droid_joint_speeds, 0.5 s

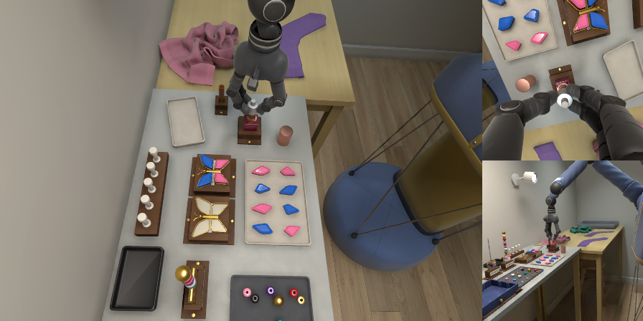R joints 136 18 -140 110 -46 30 -156, 731 -105 110, 0 -1 -100, 87 -49 1, 13, tips 0 -18 175, 15 15 177, -15 20 177. Torso joints 543. Camera 873 327 637, -14 -47 -87, -98 18 6

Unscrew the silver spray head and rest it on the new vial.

[-0.15, 0.27, 0.34, -0.18, -0.56, -0.01, 0.46, 1.00, 0.000, -0.018, 0.010, 0.000, 0.015, 0.007, 0.000, 0.014, 0.008, 0.003]
